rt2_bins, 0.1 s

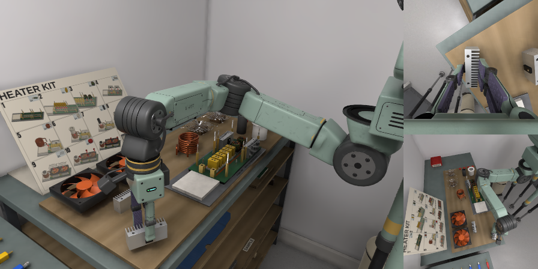R 557 385 73, 0 0 -100, 89 -46 0, 30. Base. Camera 203 724 514, 50 -75 -42, -82 -57 4

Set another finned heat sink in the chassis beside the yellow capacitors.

0 128 116 138 128 128 106 213 128 128 128
